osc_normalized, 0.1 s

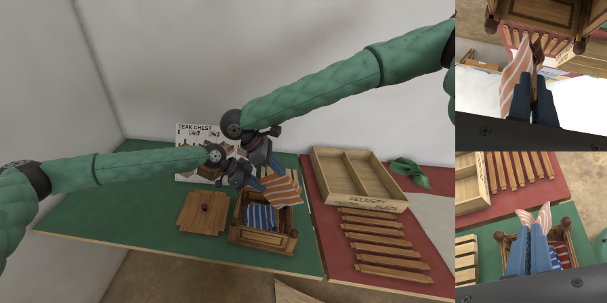R 568 -234 325, -25 -67 -70, -94 34 0, 3. L 596 -194 224, -29 -79 -54, 94 -34 0, 5. Camera 152 -12 732, 79 -10 -60, -13 -99 0

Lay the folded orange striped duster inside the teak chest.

[-0.002, -0.002, -0.004, 0.008, -0.007, 0.001, 1.00, -0.002, 0.001, -0.001, 0.007, -0.005, -0.001, 0.90]
